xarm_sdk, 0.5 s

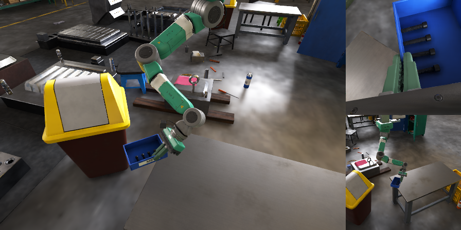R -36 -568 144, -53 -53 -67, -70 71 -1, 4. Camera 175 -975 775, -24 71 -67, 94 33 1
arm.set_servo_cartesian([-36.0, -568.2, 143.9, -179.4, -48.1, -135.8])
arm.set_gripper_position(27)

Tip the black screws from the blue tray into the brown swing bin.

arm.set_servo_cartesian([-166.9, -579.3, 151.8, -179.6, -48.7, -156.0])
arm.set_gripper_position(9)
